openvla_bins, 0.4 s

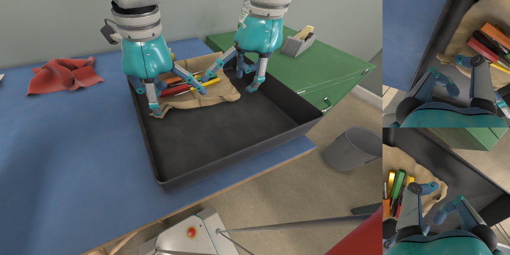R 125 -111 343, 0 63 77, 16 76 -63, 43, tips 0 -28 123, -17 0 79, 0 28 123, -98 0 107. L -71 -57 306, 0 61 79, -15 -78 60, 42, tips 0 28 123, -17 0 79, 0 -28 123, -97 0 107. Base. Head -26 52. Camera 254, 0 -62 -78

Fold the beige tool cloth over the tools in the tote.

117 133 134 130 133 134 87 128 128 128 128 128 128 128 128 128 128 128 128 129 135 132 126 132 133 85 128 128 128 128 128 128 128 128 128 128 128 128 128 128 128 128 128
